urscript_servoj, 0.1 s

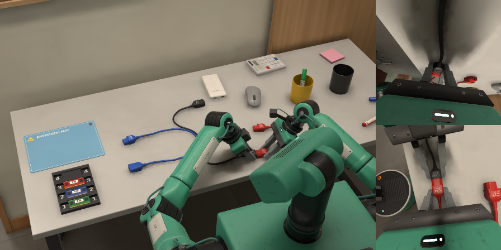R joints 39 38 -31 92 -101 87 -53, 629 -226 16, 8 57 -82, 99 -11 1, 27. L joints 55 -2 -51 67 -114 80 -46, 636 -170 16, -7 -58 -81, 99 -12 0, 28. Torso joints 561. Base. Camera -504 445 1349, 69 -23 -68, -31 -95 1
servoj([0.6870, 0.6672, -0.5457, 1.6080, -1.7599, 1.5195, -0.9222]) # right
rq_move(191) # right
servoj([0.9602, -0.0387, -0.8938, 1.1750, -1.9860, 1.4045, -0.7982]) # left
rq_move(191) # left
set_torso([0.561])
set_base([0.000, 0.000, 0.0000])

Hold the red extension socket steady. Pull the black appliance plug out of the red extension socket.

servoj([0.6884, 0.6691, -0.5496, 1.6054, -1.7652, 1.5235, -0.9231]) # right
rq_move(255) # right
servoj([0.9598, -0.0098, -0.8939, 1.1991, -1.9832, 1.4208, -0.7996]) # left
rq_move(255) # left
